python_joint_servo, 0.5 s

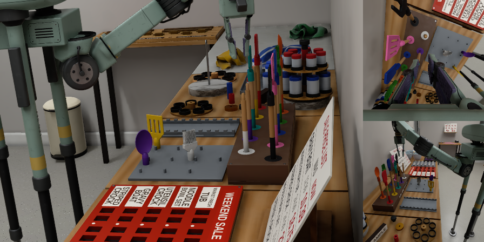R joints -24 119 76 76 64 108 19, 722 -180 321, 1 0 -100, -98 -20 -1, 22. Torso joints 616. Base. Camera 757 -1766 655, -12 94 -31, 99 10 -8
arm.servo_j([-0.418, 2.075, 1.328, 1.324, 1.119, 1.892, 0.331])
arm.gripper.move(0.022)
torso.move(0.616)
base.move(0.000, 0.000, 0.000)

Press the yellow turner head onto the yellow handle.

arm.servo_j([-0.774, 1.988, 1.227, 1.938, 1.054, 1.715, -0.346])
arm.gripper.move(0.017)
torso.move(0.617)
